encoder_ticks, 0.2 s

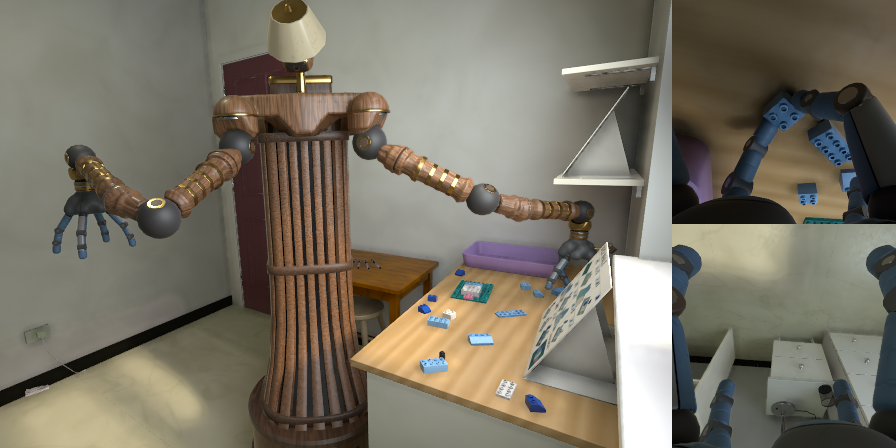R joints 17 64 75 123 -75 -115 -144, 230 -699 287, 0 0 -100, 98 17 0, 195, tips 0 -110 179, 109 0 179, 0 109 179, -109 0 179. L joints 59 61 69 46 -55 -83 95, 206 1006 24, 0 0 -100, 96 30 0, 29, tips 0 25 179, 142 0 160, 0 -23 179, -141 0 161. Torso joints 369. Base. Camera 1487 -11 566, -98 8 -20, 9 100 -4
2243,2782,2907,3450,1197,736,414,195,0,-110,179,109,0,179,0,109,179,-109,0,179,2716,2738,2837,2576,1422,1099,3134,29,0,25,179,142,0,160,0,-23,179,-141,0,161,369,0,0,2048

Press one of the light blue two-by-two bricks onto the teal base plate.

2243,2782,2907,3450,1197,736,414,195,0,-110,179,109,0,179,0,109,179,-109,0,179,2716,2738,2837,2576,1422,1099,3134,14,0,24,179,140,0,162,0,-21,178,-140,0,162,369,0,0,2048
